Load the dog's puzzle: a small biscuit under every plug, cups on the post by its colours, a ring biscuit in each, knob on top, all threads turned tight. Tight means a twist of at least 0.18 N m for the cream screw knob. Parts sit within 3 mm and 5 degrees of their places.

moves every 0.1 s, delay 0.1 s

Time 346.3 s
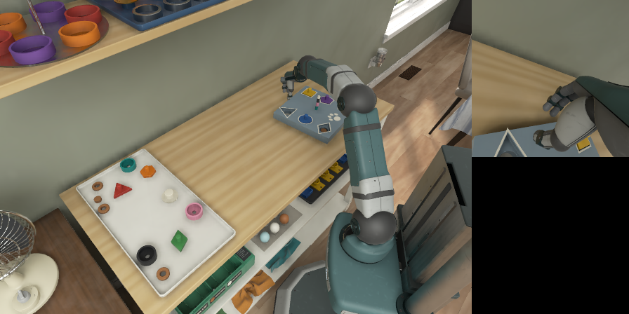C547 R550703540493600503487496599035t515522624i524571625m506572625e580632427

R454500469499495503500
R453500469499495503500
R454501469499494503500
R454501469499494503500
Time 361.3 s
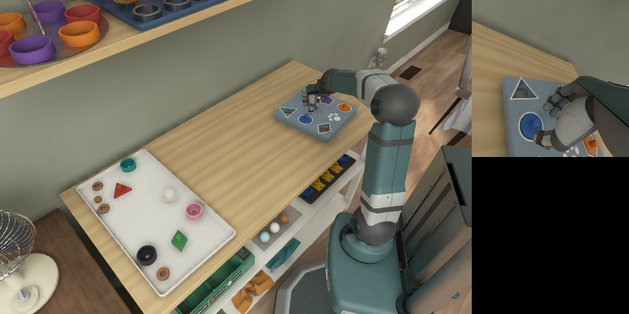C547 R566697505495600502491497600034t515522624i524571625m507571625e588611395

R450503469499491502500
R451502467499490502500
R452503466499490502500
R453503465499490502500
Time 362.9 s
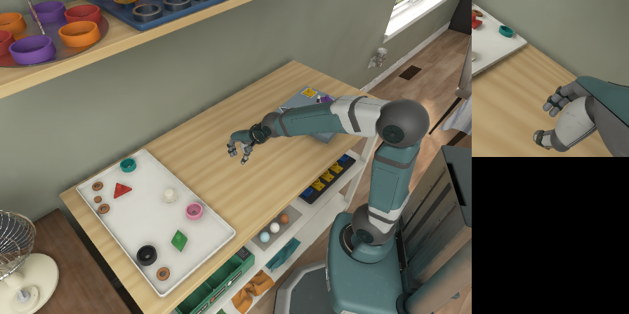C547 R496701440489599492435498576034t515522624i524571625m507571625e583608375

R467502450498488501500
R468502450498489501500
R467503450498489501500
R467503449498488501500
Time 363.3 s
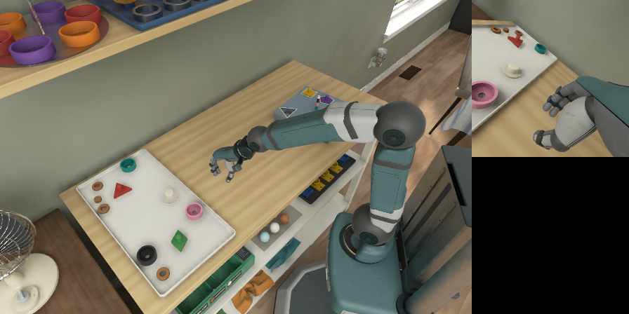C547 R483703420490599488423499564034t515522624i524571625m507571625e581608374

R467503449498488501500
R468503449498489501500
R467505450498490501500
R467506450498490501500
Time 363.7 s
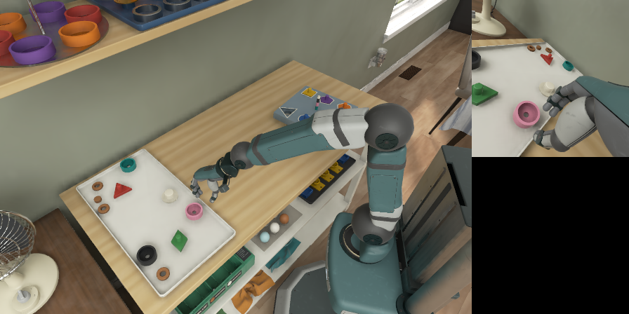C547 R470704399491598485413500550034t515522624i524571625m507571625e574609374

R467508452499490501500
R469509456499491501500
R475510465499494501500
R481509476499496501500
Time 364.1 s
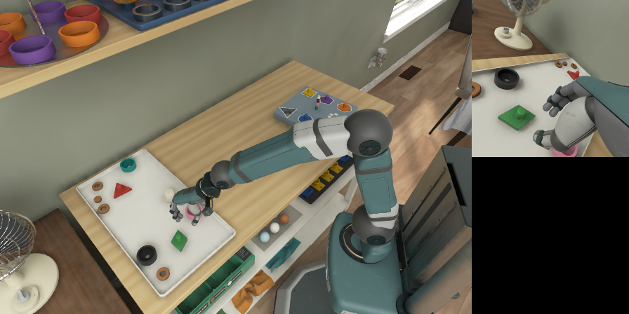C547 R456707379493598482407500537034t515522624i524571625m507571625e564612372

R490506487
hold
R499500499500500500500
hold
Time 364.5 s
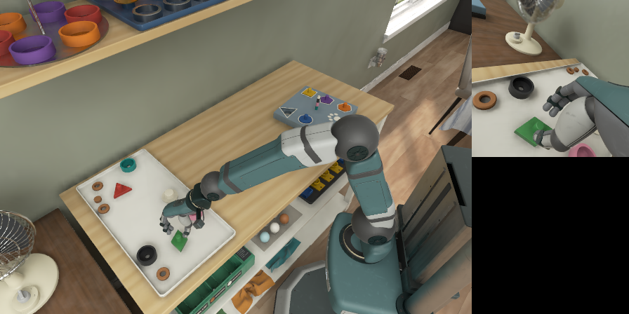C547 R452710373493598481406500533034t515522624i524571625m507571625e559613371

hold
R500504499t500505501i500496501m500495500
R500510499
R500513500t500505500i500496500m500495500
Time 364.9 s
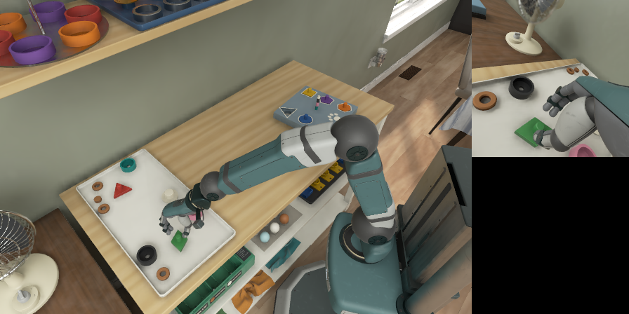C547 R451710373493598481406500533033t515522624i524570625m507571625e558614371

R500513500t500506500i500493500m500495500
R500510500t500506500m500495500
R500507500t500505500i500494500m500495500
Rt500505500i500493500m500494500
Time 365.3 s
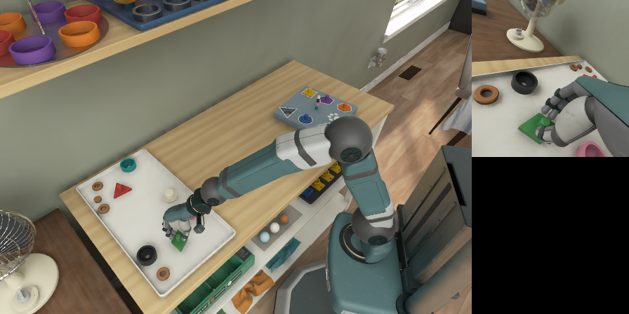C547 R451716373493598481406500533019t515529625i524563626m507564626e556615371

Rt500505500i500494500m500494500
R500500500t500505500i500494500m500494500
Rt500500499i500493499m500500499
Rt500505498i499497498m499497498
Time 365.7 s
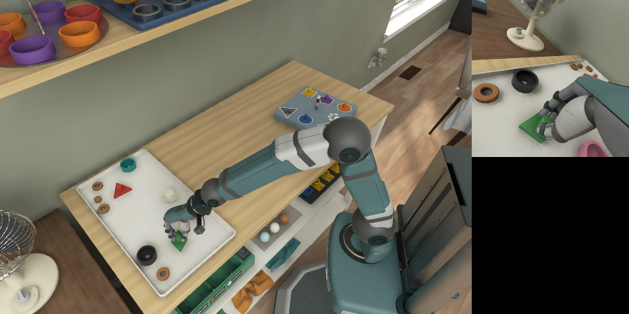C547 R451716373493598481406500533010t515533625i524557626m507559626e555615371

Rt501510497i499497498m499496498
Rt501509498i499499499
R500500500501499500500m500497499
R500500500505494499500
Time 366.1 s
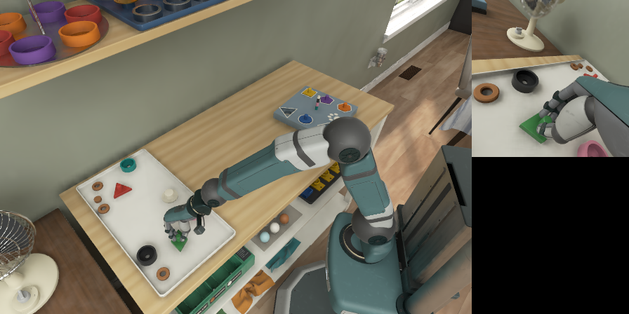C547 R451717373493598481406500533008t515534624i524556625m506559626e555615371

R499500499508489498500t500506498i499497499
R499500498510486497500
R499500498510485498500
R500500498510485499500
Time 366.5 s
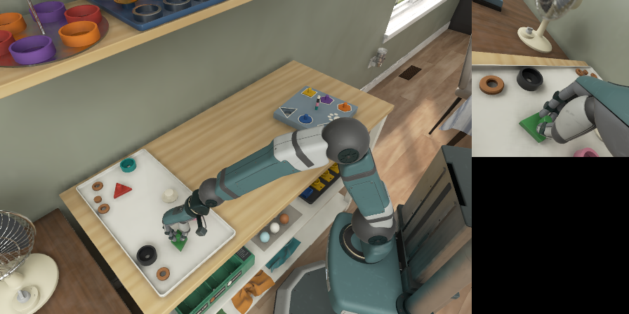C547 R451717373498600491402500519008t515534624i524556626m506559626e554615371

R500500498510485499500
R500500498511485500500
R500500498511485500500
R501500498510486501500
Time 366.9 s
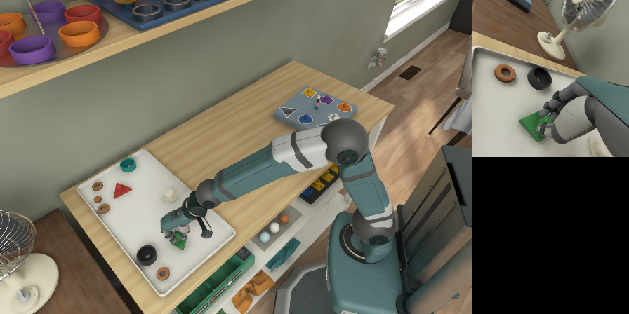C547 R451717373499600506400500497008t515534624i524556625m506559626e554616370

R501500498509487501500
R501500499506492501500
hold
hold
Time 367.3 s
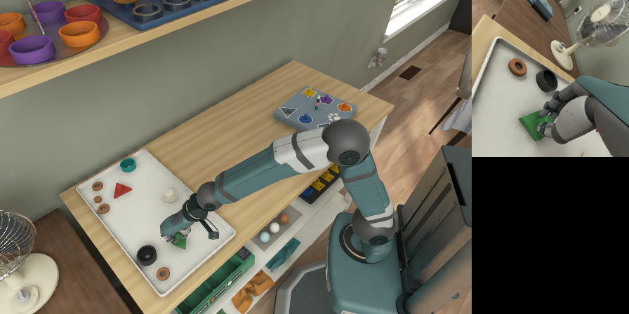C547 R451717372496598519402500479008t515534624i524556625m506559626e554615370

R500500500500500500500t500504499i500498499
Rt500501500i500499500m500499500
Rt500499500i500501500m500501500
Rt500497500i500503500m500503500
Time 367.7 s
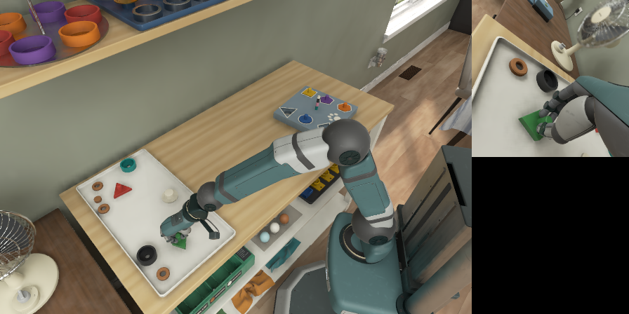C547 R451717372496598519402500479009t515534624i524556626m506559626e554615370

Rt500495500i500506500m500505500
Rt500493500i500510500m500507499
Rt500497500i500507500m500504499
hold
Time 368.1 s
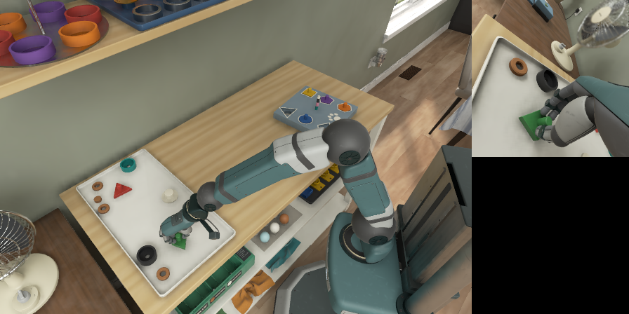C547 R451717372496598519402500479021t515528624i524564625m506565626e554615370

R500500500499501500500
R499500502496506499500
R499500505492512499500
R500500505490515499500
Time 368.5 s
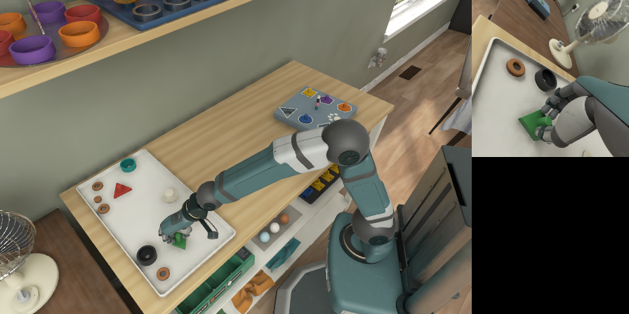C547 R451717373497599515401500485023t515528624i524566625m506566625e554615370

R500499503490515499500
R500499502490515500500
R500500502490515501500
R500500502490515501500
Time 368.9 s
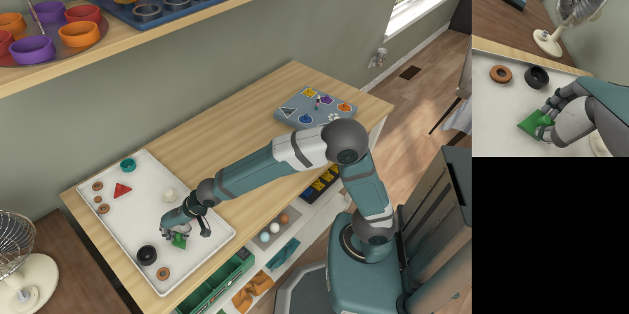C547 R451717373500600499400500507023t515528624i524566625m506566625e554616371

R500500502490514501500
R501500501494509501500
R501500501
hold
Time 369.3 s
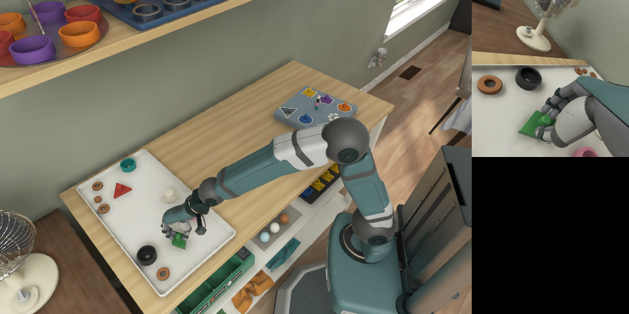C547 R451717373497599488403500523023t515528624i524566625m506566625e555615371

hold
Rt500506500i500495500m500496500
R500500500501499500500
R499500499505494499500i500495500m500496500
R499500499508488499500t500505500i500494500m500495500
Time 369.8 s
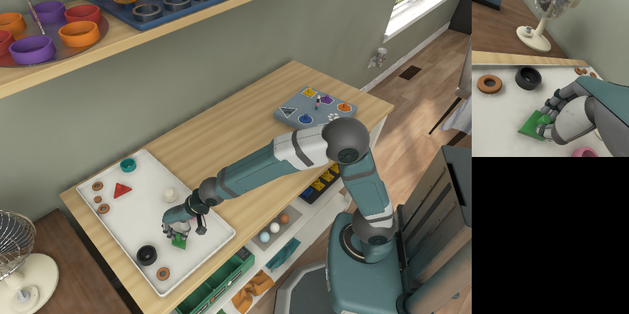C547 R451717374498599489402500522014t515533624i524562625m506562625e555615371

R500501498510485499500t500504500i500495500
R500500498511485499500t499500500i500498500m500495500
R500500498511485499500t500502499i499498499m500499500
R500500498509487500500t500506498i499496499m500499499
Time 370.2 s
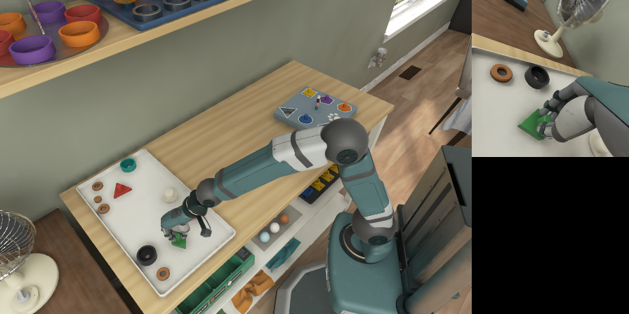C547 R451717374500600504400500500010t515534625i524559626m506559626e554616371

R500497499503495500500t501509498i499496499m500499499
R500493501497504500500t501507498i499497499
R500488502494509500500m500498499
R500485501494509500500i499496499
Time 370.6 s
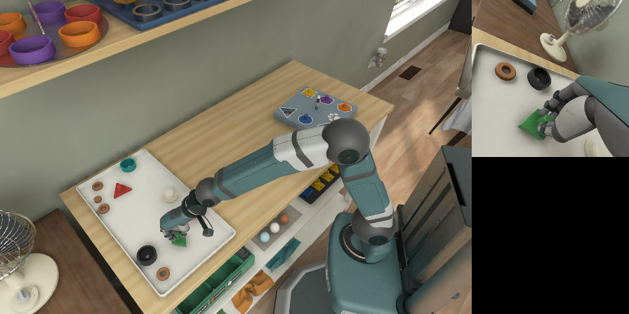C547 R451715374500600507400500497009t515535624i524559626m506559625e554615370

R500489500496506500500
hold
hold
Ri499496498
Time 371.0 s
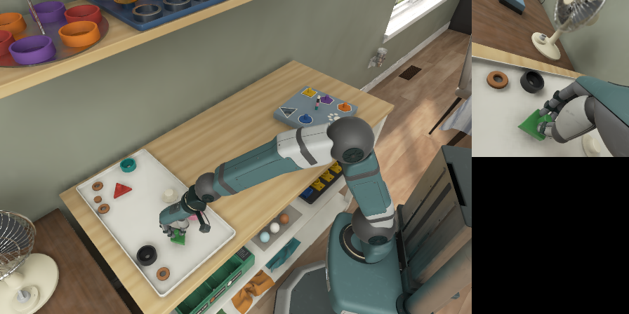C547 R451711373500600502400500504009t515535624i524559626m506559625e556614371

R501499502
R504493508500501500500t500506498
R508487516500503500500m500497499
R515486529500506500500t500507498
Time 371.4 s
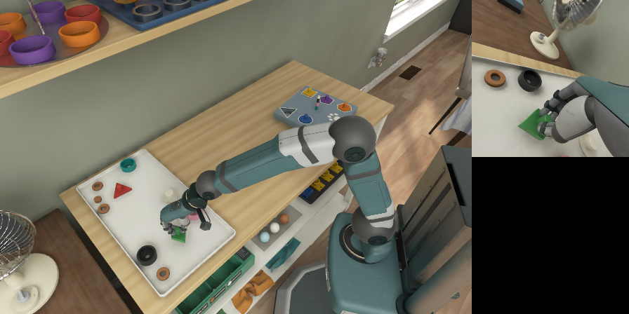C547 R452709376500600502400500505009t515535624i524558625m506559625e558614371

R520489540500508500500t501507498
R523492546501509500500
R524495549501510500500i499495499
R524497550501511500500m500497498
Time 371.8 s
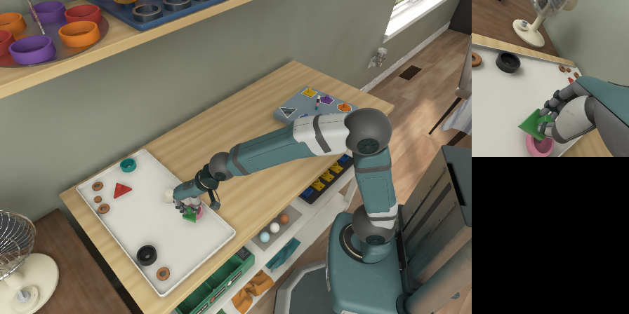C547 R461705392500600503401500517008t515535624i524558625m506559625e565611373

R524498550501511500500
R525499550501511499500
R525499550501511499500
R526499550501511499500
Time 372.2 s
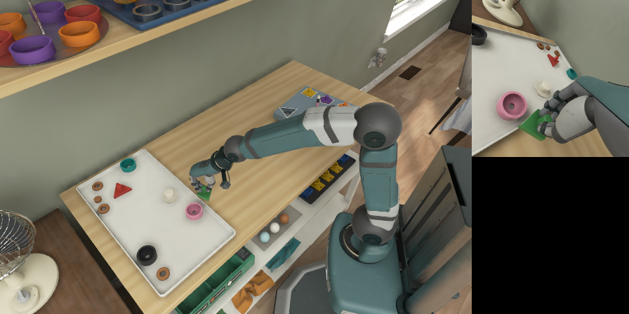C547 R471704413501600503406500533008t515535624i524558626m506559625e571610376

R528499550501511500500
R530499549501511500500
R532499547501511499500
R534499546501511499500
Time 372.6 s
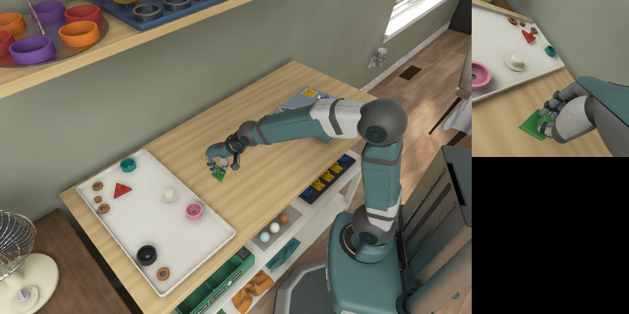C547 R482704432501600504412499548008t515535624i524558626m506559625e574609379

R536499544501511499500
R538499542501511500500
R540499541501511500500
R542499539501511499500
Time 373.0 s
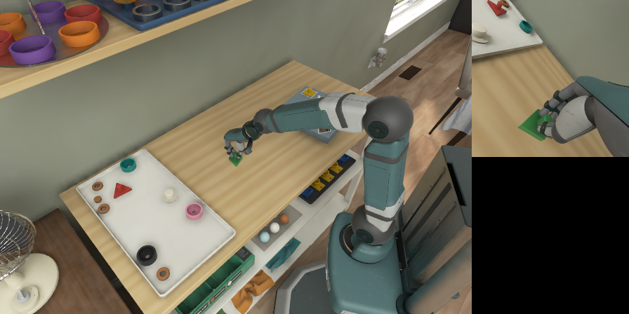C547 R497703450502600505422499562008t515535624i524558626m506559624e578609380

R544499537501511499500
R545499534501511499500
R546499532501512499500
R548499530501512499500
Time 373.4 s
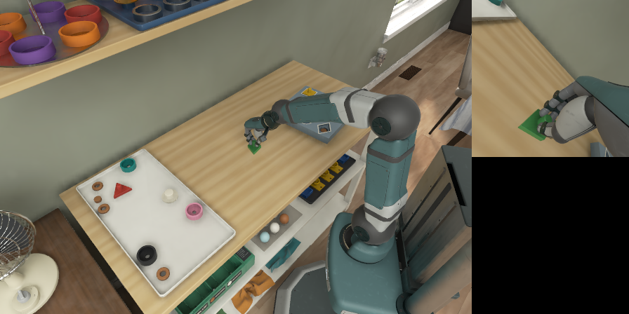C547 R515703464504600505433499574008t515535624i524558626m506559624e581608381

R549500529501512499500
R550500527501512499500
R551499525501512499500
R552498524501512499500
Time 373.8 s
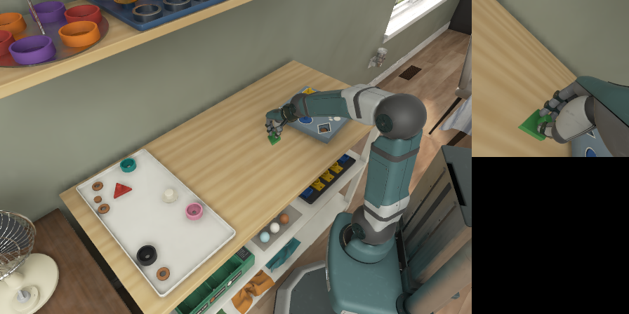C547 R535703476505600505447499585008t515535624i524558626m506559624e585608381

R553499523501512499500
R553500523500512499500
R553500523500511499500
R553500522501511498500
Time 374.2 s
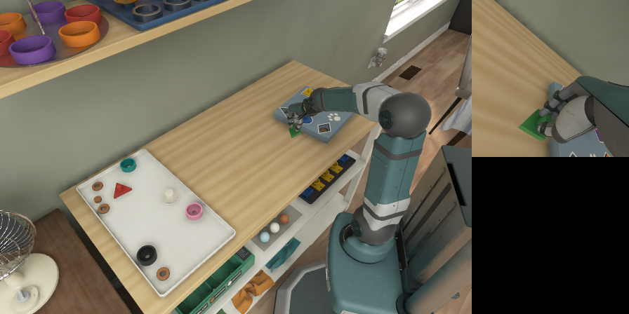C547 R556702485507600504464499593008t515535624i524558626m506559624e587608382

R552502522501511499500
R551504521500511499500
R548506520500510499500
R537509515501507499500
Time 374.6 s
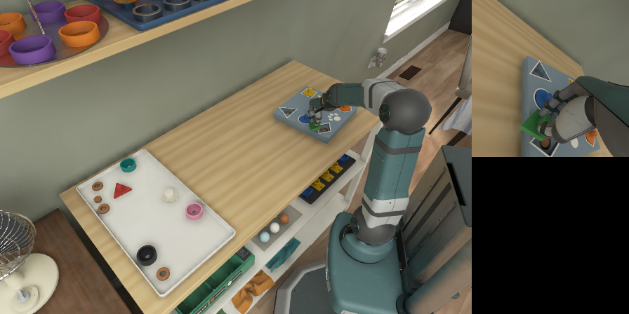C547 R577704494508600503479499598008t515535624i524558626m506559624e589609387

R524510510501504499500
R513507505500502499500
hold
hold
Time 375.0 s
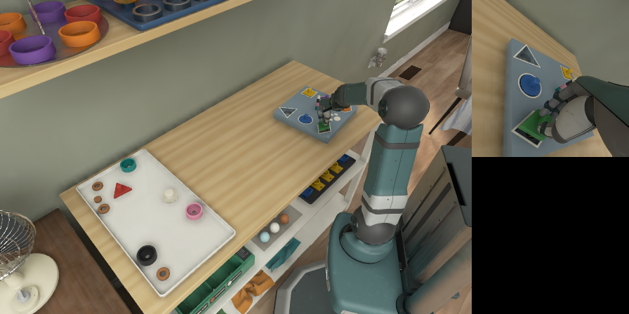C547 R585707498509600502485499599008t515535624i524558626m506559624e591610392

hold
R501501499502501500500
R502502498504502501500
R501506498
